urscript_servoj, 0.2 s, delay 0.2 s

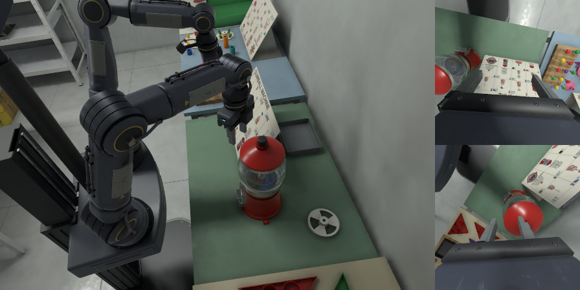R joints -35 27 -11 84 -13 79 82, 456 -74 417, 0 0 -100, 81 59 0, 46. L joints -7 17 6 87 -22 81 12, 456 211 424, 0 0 -100, 8 100 0, 110. Torso joints 579. Base. Camera 299 -638 1050, 11 65 -75, 96 -27 -10
servoj([-0.6122, 0.4740, -0.1918, 1.4611, -0.2301, 1.3716, 1.4348]) # right
rq_move(149) # right
servoj([-0.1260, 0.3007, 0.0961, 1.5252, -0.3774, 1.4084, 0.2169]) # left
rq_move(0) # left
set_torso([0.579])
set_base([0.000, 0.000, 0.0000])

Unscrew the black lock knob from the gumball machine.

servoj([-0.6438, 0.5621, -0.3176, 1.3020, -0.1591, 1.4305, 1.9310]) # right
servoj([-0.1385, 0.3280, 0.1015, 1.5052, -0.3809, 1.4051, 0.2252]) # left
set_base([0.000, 0.000, 0.0005])
